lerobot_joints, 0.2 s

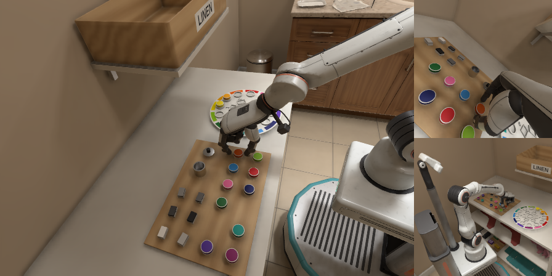R joints -24 -8 128 -11 26 0, 513 218 836, 0 1 -100, 94 35 1, 23, tips 21 36 176, 22 98 178, 9 61 105, -14 57 94, -31 55 84. Torso joints 324. Camera 282 663 1438, 43 -54 -72, -85 -52 -11
{"j1.pos": -23.9, "j2.pos": -7.7, "j3.pos": 128.0, "j4.pos": -10.7, "j5.pos": 25.8, "j6.pos": 0.2, "grip.pos": 17, "thumb_x.pos": 21.3, "thumb_y.pos": 36.1, "thumb_z.pos": 176.4, "index_x.pos": 21.8, "index_y.pos": 98.4, "index_z.pos": 177.7, "middle_x.pos": 8.9, "middle_y.pos": 61.5, "middle_z.pos": 104.8, "ring_x.pos": -13.8, "ring_y.pos": 56.8, "ring_z.pos": 93.6, "little_x.pos": -30.6, "little_y.pos": 55.2, "little_z.pos": 84.4, "t1.pos": 323.6}

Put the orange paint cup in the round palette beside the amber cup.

{"j1.pos": -23.9, "j2.pos": -7.5, "j3.pos": 128.2, "j4.pos": -10.6, "j5.pos": 25.4, "j6.pos": 0.3, "grip.pos": 7, "thumb_x.pos": 21.3, "thumb_y.pos": 45.1, "thumb_z.pos": 176.4, "index_x.pos": 21.8, "index_y.pos": 88.4, "index_z.pos": 177.7, "middle_x.pos": 8.8, "middle_y.pos": 61.6, "middle_z.pos": 105.1, "ring_x.pos": -13.8, "ring_y.pos": 56.8, "ring_z.pos": 93.6, "little_x.pos": -30.4, "little_y.pos": 55.1, "little_z.pos": 84.4, "t1.pos": 323.6}
